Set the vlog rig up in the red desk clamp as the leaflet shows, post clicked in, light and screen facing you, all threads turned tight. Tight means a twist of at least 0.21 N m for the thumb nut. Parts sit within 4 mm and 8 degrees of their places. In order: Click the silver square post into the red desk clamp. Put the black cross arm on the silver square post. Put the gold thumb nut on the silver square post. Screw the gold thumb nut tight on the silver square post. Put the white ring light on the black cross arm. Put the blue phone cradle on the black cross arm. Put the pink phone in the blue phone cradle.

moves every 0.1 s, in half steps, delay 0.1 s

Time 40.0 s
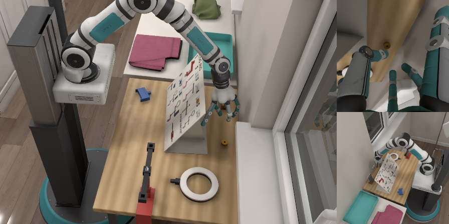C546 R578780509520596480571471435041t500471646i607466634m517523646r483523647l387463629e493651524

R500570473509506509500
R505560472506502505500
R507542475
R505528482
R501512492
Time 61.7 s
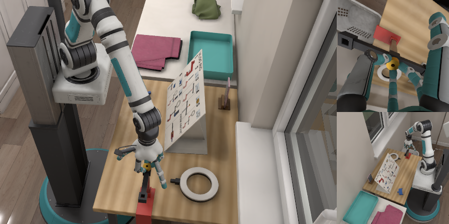C546 R496762432500600500572500569022t500482645i598468640m512515645r489517645l405469642e451632494

R500496500500606500500t500523484i494502503m485483486l504501502
R500496500500604500500i495502503l503501501
R498496501500604500500
R498496501499606498500
R500496500499606498500
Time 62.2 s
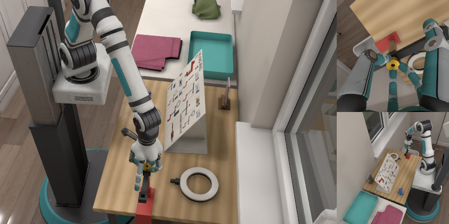C546 R496762432500600500599500489022t500482645i591471645m512515645r489516645l410471645e451632494

R500496500502606499500
R500496500502606499500
R498496501500606500500
R498496501500606500500
R500496500499606498500
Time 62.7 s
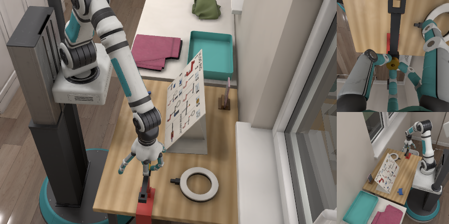C546 R496762432500600500546500411022t500482645i590471645m512515645r489516645l410471645e451632494

R497496500499604498500
R497496500500604500500m484484486l501500500
R497498500500606500500
R498498501500606500500
R498496501500606500500
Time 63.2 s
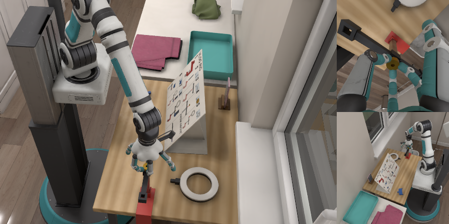C546 R496763432500600500453500412022t500482645i590471645m511515645r488516645l411471645e451632494

R497496500500606500500
R497496500499606498500
R498496501499606498500
R498496501500604500500
R498498501500604500500t500523485r515481485
